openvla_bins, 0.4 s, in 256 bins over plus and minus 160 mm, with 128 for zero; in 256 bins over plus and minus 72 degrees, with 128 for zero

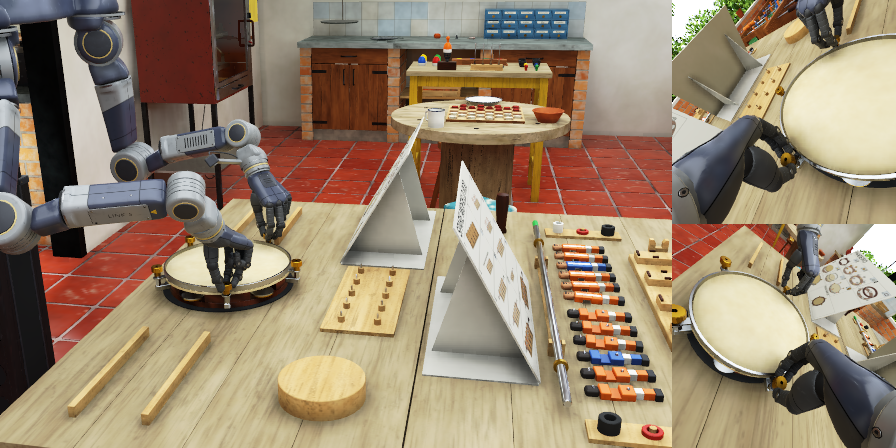R -215 114 1451, 1 95 33, 48 -29 83, 14, tips 14 32 124, 24 61 125, 6 61 125, -10 41 57, -21 40 52. L -157 21 1716, 1 94 33, -62 -26 74, 14, tips 16 -32 124, 23 -60 124, 6 -61 125, -10 -41 57, -22 -41 52. Base. Camera 654, -1 -94 -33

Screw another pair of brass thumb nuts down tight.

129 127 128 129 208 156 1 128 132 126 128 126 127 128 126 127 127 129 127 128 129 127 128 128 128 129 209 156 0 128 128 128 128 128 128 128 128 128 128 127 128 128 127 127 128 128 128
